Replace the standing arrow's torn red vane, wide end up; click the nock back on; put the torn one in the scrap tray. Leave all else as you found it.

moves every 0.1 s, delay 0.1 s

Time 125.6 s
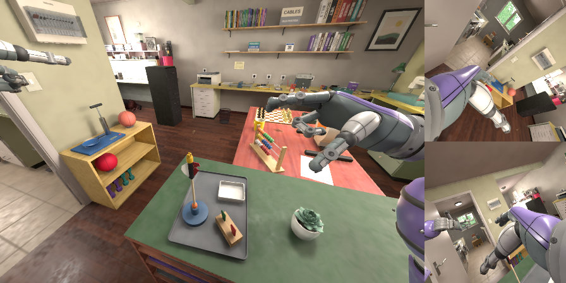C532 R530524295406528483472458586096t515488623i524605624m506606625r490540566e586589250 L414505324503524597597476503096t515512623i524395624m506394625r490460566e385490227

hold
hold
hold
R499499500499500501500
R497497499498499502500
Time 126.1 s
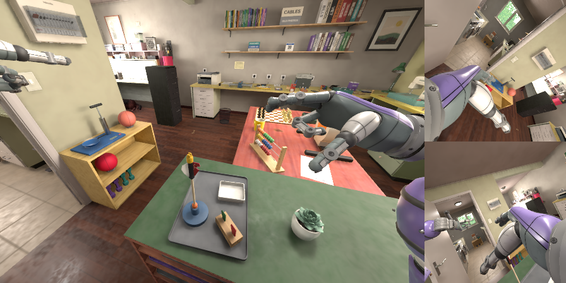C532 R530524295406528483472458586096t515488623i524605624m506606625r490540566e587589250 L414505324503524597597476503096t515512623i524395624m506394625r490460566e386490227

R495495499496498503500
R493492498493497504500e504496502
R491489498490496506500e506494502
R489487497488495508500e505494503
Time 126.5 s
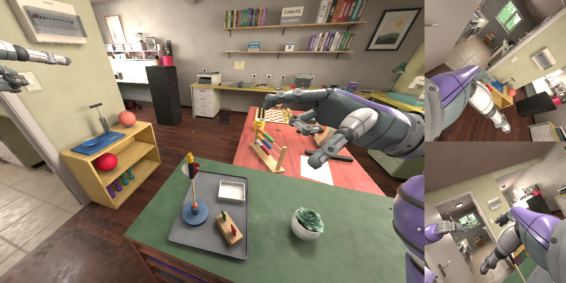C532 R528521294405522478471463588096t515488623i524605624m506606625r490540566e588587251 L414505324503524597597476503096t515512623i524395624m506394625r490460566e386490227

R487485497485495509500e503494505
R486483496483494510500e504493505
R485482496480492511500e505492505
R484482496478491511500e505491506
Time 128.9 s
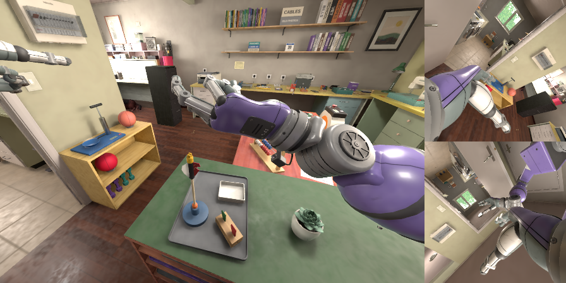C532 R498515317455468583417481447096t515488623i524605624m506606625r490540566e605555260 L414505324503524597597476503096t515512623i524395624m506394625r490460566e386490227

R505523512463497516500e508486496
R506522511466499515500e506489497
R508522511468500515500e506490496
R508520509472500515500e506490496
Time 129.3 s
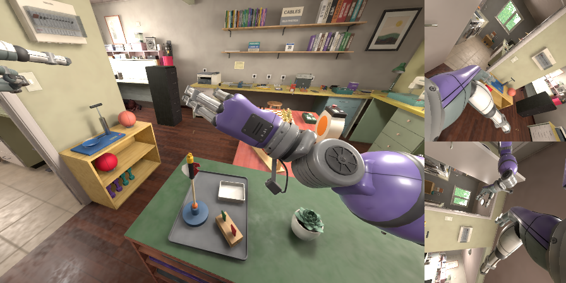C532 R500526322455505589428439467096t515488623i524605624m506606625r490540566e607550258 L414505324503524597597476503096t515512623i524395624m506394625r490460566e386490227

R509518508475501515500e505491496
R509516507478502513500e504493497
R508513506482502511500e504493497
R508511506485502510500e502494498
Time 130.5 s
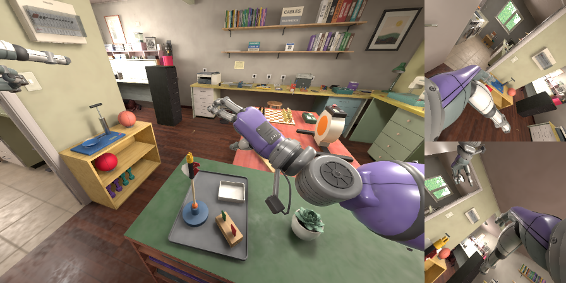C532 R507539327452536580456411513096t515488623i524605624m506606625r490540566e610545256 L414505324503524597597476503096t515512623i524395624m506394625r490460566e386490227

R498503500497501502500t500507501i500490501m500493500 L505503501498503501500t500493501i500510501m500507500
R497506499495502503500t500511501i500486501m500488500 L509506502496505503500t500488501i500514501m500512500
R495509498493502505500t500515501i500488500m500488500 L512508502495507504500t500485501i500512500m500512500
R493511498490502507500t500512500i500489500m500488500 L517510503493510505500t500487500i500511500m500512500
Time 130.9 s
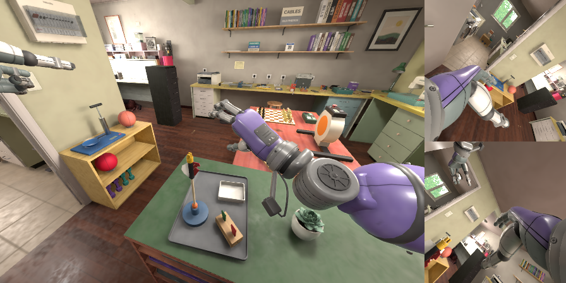C532 R506541327451539578460410520079t515499624i524591626m506595625r490540566e609546257 L417507324509529595598480497079t515500624i524409626m506405625r490460566e386490227

R492513499487503508500t500511500i500489500m500488500 L520513504492512506500t500488500i500510500m500512500
R493513499486504509500t500512500i500489500m500488500 L521514505491512507500t500493500i500504500m500511500
R493513498486504510500t500513500i500489500m500488500 L522514505490513508500t500495500i500504500m500505500
R493512498486503510500t500511500i500493500m500488500e492504508 L523514504490513508500t500497500i500501500m501500500
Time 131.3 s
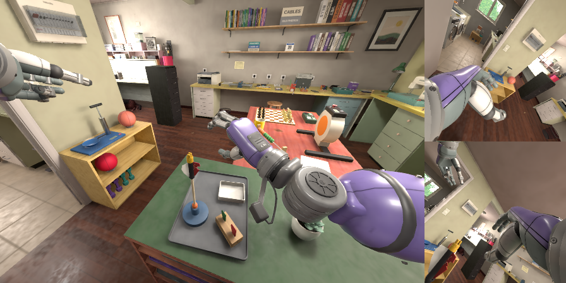C532 R502547326449548572474412540050t515514624i524578626m506581625r490540566e606549260 L427514326521543588598489482057t515489624i524417626m506418625r490460566e388488229

R494512499486503510500t500508500i500495500m500495500 L523514504491513508500t500490499i500506499m500503499r500500498
R494511499485504509500t500502500i500496500m500495500 L522515504491513508500t500499500i500501500m500502500r500501500
R495510499485504509500t500502500 L521516503491513508500
R496509499486503509500t500502499i500497499 L521516502491513507500r500500501
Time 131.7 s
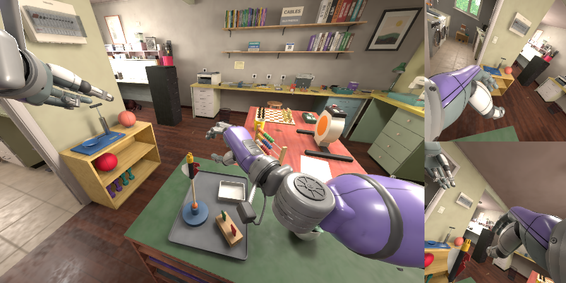C532 R499552325445555563489420559037t515520624i524572626m506573625r490540566e602551264 L437521327531558576593497464051t515486624i524420625m506419625r490460566e390485233

R497508499486503509500t501510498i500494499m500494499r500500498 L522517501491514508500
R497507499486503509500t500501500i500499500m500499500r500499500e495500505 L523518500491514508500
R497507499486503510500t500505500i500498500m500497499r500500499e495500505 L525519500491513508500
R498506499485504510500t499496501i500503500m500502500r500500501 L526519500491513509500
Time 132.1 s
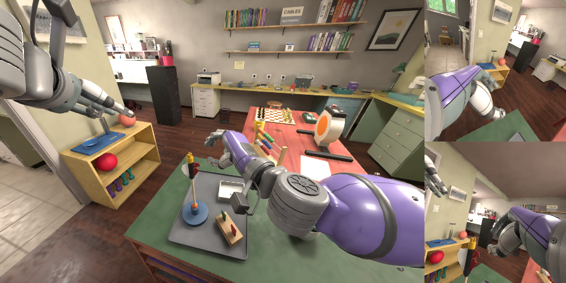C532 R498556324440559554502434575029t515525624i524569625m506570625r490540565e600552266 L447529327537571560585502447053t515487624i524419626m506419625r490460566e395481238

R499506500485504509500 L527518501491513509500e514492520
R498505500486503509500 L527517501491512509500e512496524
R498506500485503509500 L528518501491513509500e511500528
R499506500485503509500 L528518502491513509500e510503529
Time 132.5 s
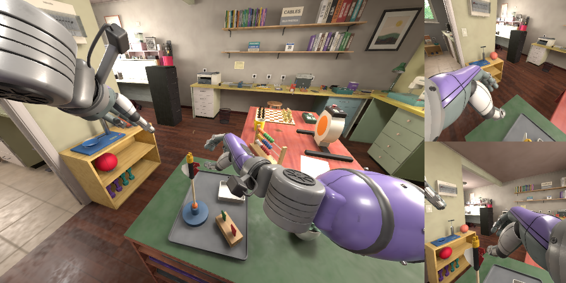C532 R497559324434561543515454587033t515523624i524571625m506571625r490540566e599553267 L459538326535583543573505431053t515487624i524419626m506419625r490460566e401479248

R499506500486502509500 L528518502492513509500e510506531
R499507501486502510500 L528519502492513509500e511509533
R498506501485503510500 L528518502492513508500e512510532
R498506501486503509500 L527517502492512508500e513512531
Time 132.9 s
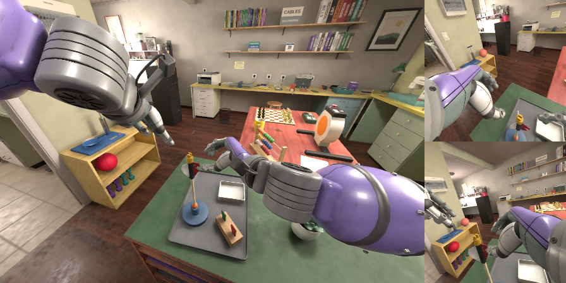C532 R496561324426559533523476594033t515523624i524571625m506571625r490540566e598554267 L471546326530592526558504418053t515487624i524419626m506419625r490460566e406482262

R498506500487502509500 L527517501492512508500e514513531
R499506500489501507500 L523514501494511507500e512512526
R500504501491501506500 L518511501495509505500e510511520
R500503500493501504500 L512508501497506503500e507509514
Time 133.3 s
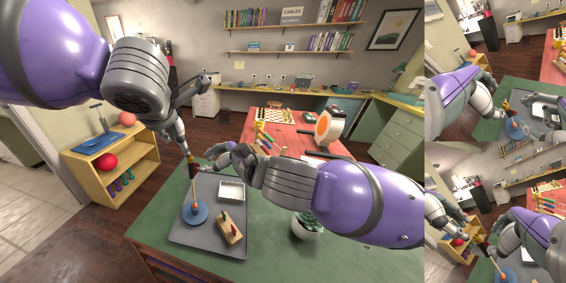C532 R495564324421555525527495596033t515523624i524571625m506571625r490540566e597555267 L481552326523597512544501410053t515487624i524419626m506419625r490460566e412487273

R500502500496501503500 L508506500498504502500e504508510
hold
R500501500499500500500
L500500500500500500500
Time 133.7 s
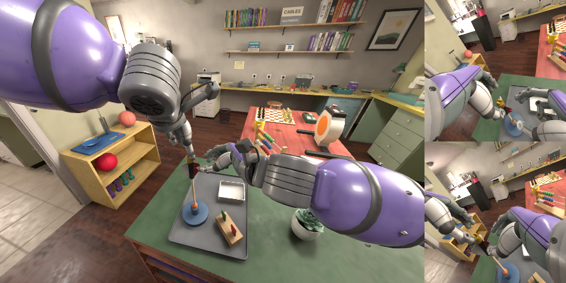C532 R495564323419554523528500596033t515523624i524571625m506571625r490540566e597555267 L483554326521597510540500408053t515487624i524419626m506419625r490460566e413489276

L500500500
R499500500t500503500i500499500m500498500 Lt500497500i500503500m500503500
R498501500t500505500i500496500m500496500 L500502500t500495500i500505500m500505500e499504502
R497503501t500505500 L500505500t500495500m500505500e498507505
R494505502t500505500m500496500 L500509499t500495500i500505500m500505500e498510507
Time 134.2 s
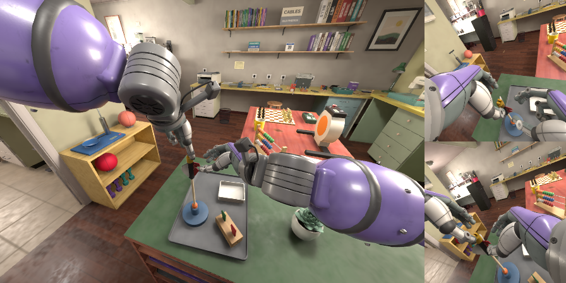C532 R495564323420555523528500596028t515526624i524569625m506568625r490540566e597555268 L483554326521597509540500408047t515484624i524422626m506423625r490460566e412490277

R491505502t500504500i500497500m500496500 L501510499t500496500i500505500m500505500e499510507
R490507502t500504500i500497500m500496500 L501513498t500496500i500506500m500505500
R491506502t500504500i500497500m500496500 L501512498t500496500i500506500m500505500
R493505501t500504500i500497500m500496500 L501509499t500496500i500506500m500505500
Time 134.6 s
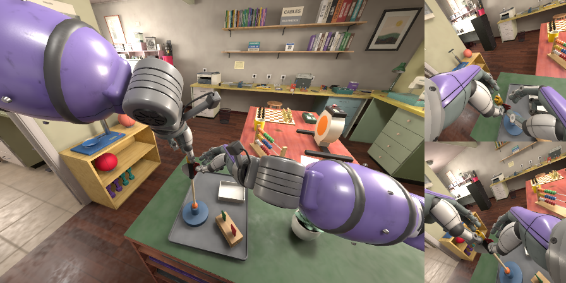C532 R491567324420555523528500596019t515531624i524565625m506564625r490540566e593557270 L483559326521597509540500408036t515480624i524429626m506429625r490460566e413493279

R496503501t500504500i500497500m500496500 L500507500t500496500i500506500m500505500
Rt500504500i500497500m500496500 Lt500496500i500506500m500505500
Rt500504500i500496500m500496500 Lt500496500i500506500m500505500
Rt500504500m500496500 Lt500495500i500506500m500505500
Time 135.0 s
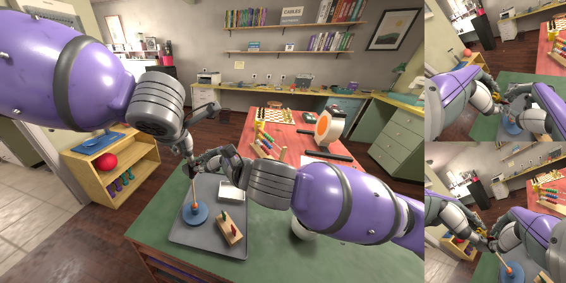C532 R490568325420555523528500596010t515535624i524561625m506559625r490540566e592558270 L483561326521597509540500408024t515475624i524436626m506435625r490460566e413494280

Rt500504500i500496500m500496500 Lt500495500i500506500m500505500
Rt500504500i500496500m500496500 Lt500495500i500506500m500505500
Rt500505500i500496500m500496500 Lt500495500i500501499m500505500
Rt500499500i500496500m500498500 Lt500495500m500503500
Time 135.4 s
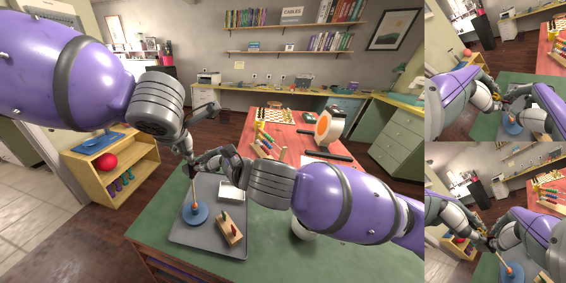C532 R490568325420555523528500596002t515539625i524557625m506554625r490540566e592558270 L483561326521597510540500409014t515470625i524441626m506440626r490460566e413494280

Ri500496501m500501500 Lt500494498i499506498m500503498
Rt500499499i500496500 Lt501484494i498513496m500508495r500500497
R499501500t500508498i499498499m500497499 Lt502479492i497515495m500511494
R499502500t502520493i498494496m500491496r500500498 L500498499r500500497
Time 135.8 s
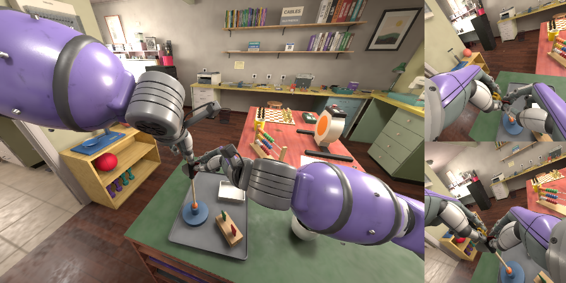C532 R490568325420555523528500596001t515538624i524552626m506555625r490540566e592558270 L483561326521597509540500408010t515468624i524443625m506441625r490460564e413494280

R500504499t503530487i497490494m499486493r500500497 L500495499r500500497
R500506500t504530485i497487493m499485491 L500493499t502478491i497513495m499512494r500500497
R501507500t503529486i497487494r500500497 L500492500t503475490i497515495m499513494r500500497
R501509501r500500497 L500493500t503474489i497516494m499514493r500500497
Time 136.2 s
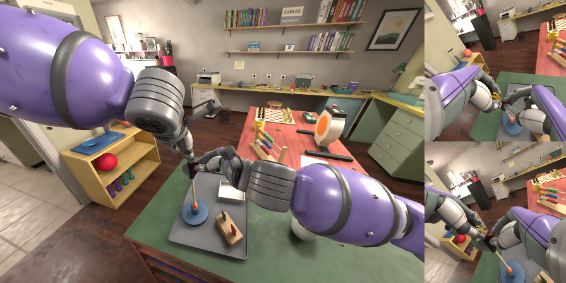C532 R489568325419554523528500596000t515542624i523552624m503553625r490540563e592559270 L483559326521597510540500408009t515466624i524443626m507441625r490460561e413493279

R501510501 L500493501t502476491m499513494
R501510501r500500497 L500493501t502481493i497513495m499510495r500499497
L500493501i497512495
R501508501t503529485i498488494m503487493r500501497 L500494501
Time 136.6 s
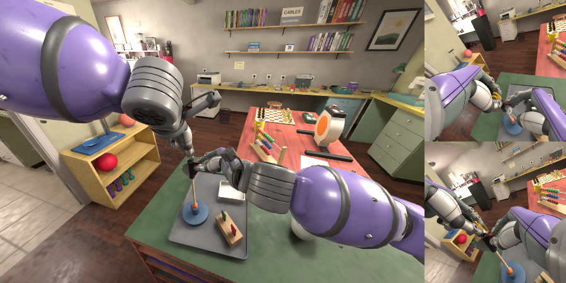C532 R489569325419553524527499596000t516542624i522552624m502553624r490540560e592560270 L483556326521597510540500408009t516467624i525444626m506442625r490459557e412491278

R501505501 L500495501r499499499
R501501501 L500496501
R501499501m503486493r500501499 L500496501
R501499501
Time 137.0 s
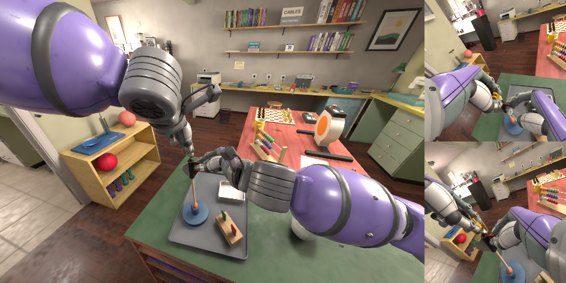C532 R489568325419554523528500596000t514542624i521553624m502553625r490541557e592559270 L483554325521597509540500408009t516467624i525444626m506442625r489458556e412491277

hold
Rt506529486r500501499
hold
hold
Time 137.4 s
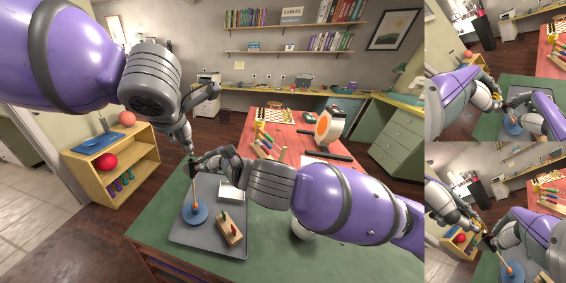C532 R489568325420555523528500596000t514542624i521553624m501553625r490543556e592559270 L483554325521597510540500408009t516467624i525444626m506442625r489458556e412491277

L498499500500500499500
R500499500t505528486i500488495m504487492 L495497499501500497500i497511496m499508496r500499500
R500496500 L490494498502500495500
R500490500e501491503 L486492497503500493500
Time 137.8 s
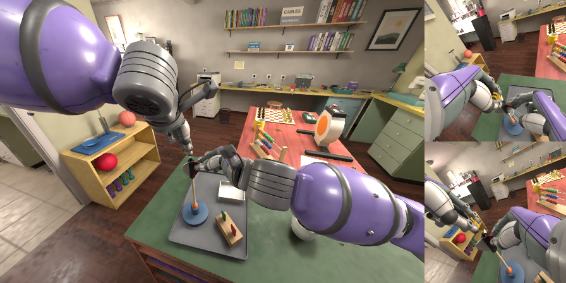C532 R489568325420555523528500596000t514542624i523553624m501552625r490543556e592559270 L482553325524597510540500409009t516467624i525444626m506442625r489457556e408492275

R500482500e501486504 L481490497504500490500
R500475499e500485505 L477488496504500488500e461525477
R500471499e499484506 L475487494505500487500
R500472499t506527487m504488493e501485505 L476488494505500487500
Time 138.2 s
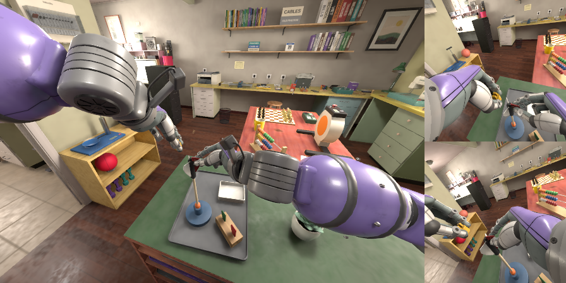C532 R489561325420555523528500596000t514542624i524552625m501552624r490543556e592553272 L473548324539591516540499409009t516467624i525443626m505442625r489457556e392501265

R501474499e500485504 L480489496504500489500i497512495
R501477499e500485504 L484492497503500492500t502482494
R501480500e500488503 L489494498502500494500
R500488500e500492502 L492496499501500496500i497511496m500508497
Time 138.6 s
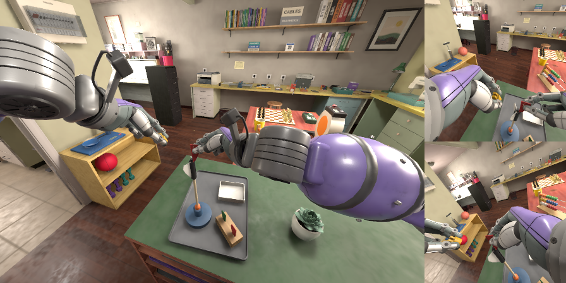C532 R490550325419554523528500596000t517542624i525553625m508552624r490543556e592547274 L466543323552583521540498408009t516467624i525444626m505443624r489457556e383511256

R500496500t504527487m497487493e500497501
hold
R501500500
hold
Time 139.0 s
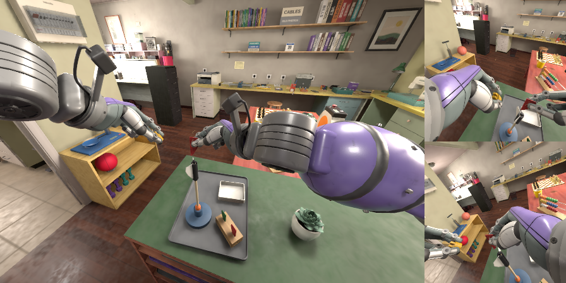C532 R490548324420555523528500596000t518542624i525553625m509552624r490543556e591546275 L465543322554582521540498408009t516467624i525444626m506443625r489457556e382512255

R501501501t504526488i496488495 Lt501482494m500507497
R505504506501498500500t503524489i496490495m496489493 Lt501484494i497510496m500506497
R511507511501495499500t503522490i496490496m497489494 Lt501485495i497509496m500505497
R520513519501491497500t504520491i497490496m498491495 Lt501486496i497509497m500505498
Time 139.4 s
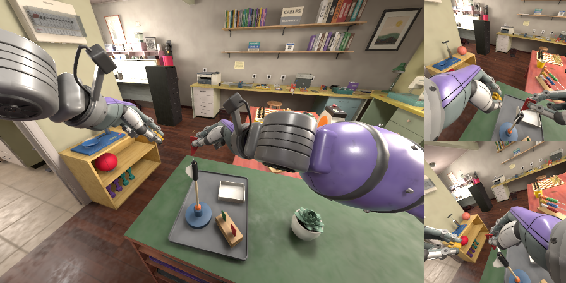C532 R491549326419555522526499597000t517542624i524554625m504551624r490543556e594547273 L465543323554582521540498408009t516468624i524444626m506443625r489457556e382512255

R527519526502487496500t505519492i498490496m501494497e522498482 Lt501487496i498508497m500504498
R530525528503485495500m499493496e520496483
R530530527503484495500t503518493m500494497e514495487
R527536524502483495500m500493497e507497493 Lt500488496
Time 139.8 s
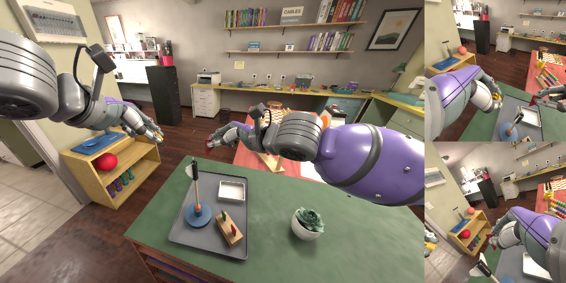C532 R502558336420560508506495600000t518542624i524555625m506552624r490543556e601545266 L465542322554582521540498408010t516468624i524443626m506442625r489457556e382512255

R523540520501484495500t503517493i497490496e500504499 Li498508497
R518544514501484495500e494515503
R514548511501484495500e488525505
R512548509500484495500e483529507
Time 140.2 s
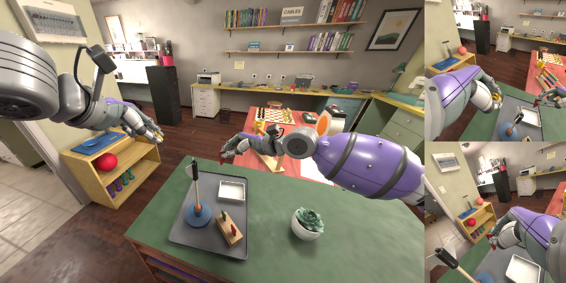C532 R512576343425565490482494598000t518542624i523555625m507551625r490543556e600551267 L465543322554582521540498408010t515468624i524444626m506442625r489457556e382512255

R512550509500484495500e478529509
R513548511500484495500e473525512
R515546513500484495500e467519517
R515543514500486495500e463513520
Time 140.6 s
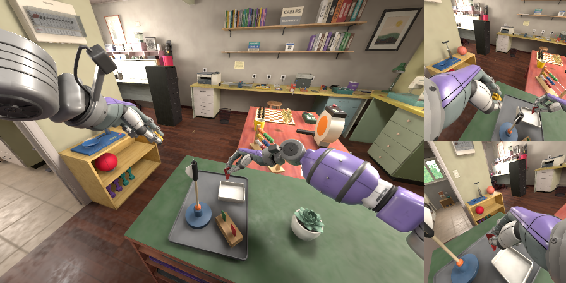C532 R518597347434570472459497591000t518542624i523555625m507551625r490543556e588562272 L465543323553582521540498408010t515468624i524444626m506442625r489457556e382512255

R514536513500488496500e460507520
R510529508500492497500e467504516
R505522504e479504509
R503519502501499498500t504517493i499491496m499493496e485503505
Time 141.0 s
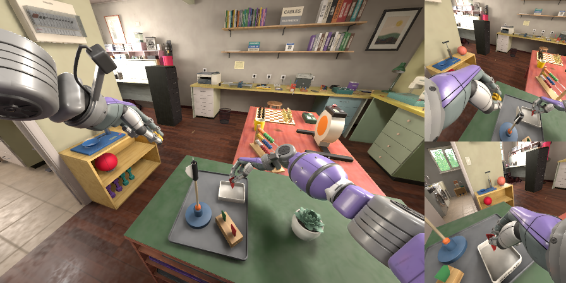C532 R522611351441572463446499584000t518542624i523555625m507551625r490543556e574565278 L465543322554582521540498408010t515468624i524444626m506442625r489457556e382512255

R502516501e488503503 L500500499
R501511501e492502502
R500508501e495502501 Li498507498
Ri498491497e497501501
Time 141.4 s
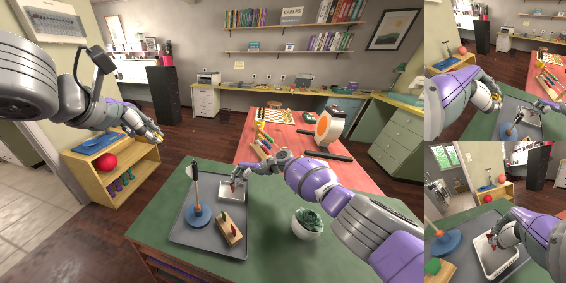C532 R523618351442573463445500584000t518542624i524555625m506551625r490543556e570566280 L465543322554582521540498408010t515468624i524444626m506442625r489457556e382513255

Lt501488497
Lm500504498
hold
R500503499t503512495i498493497m499495497
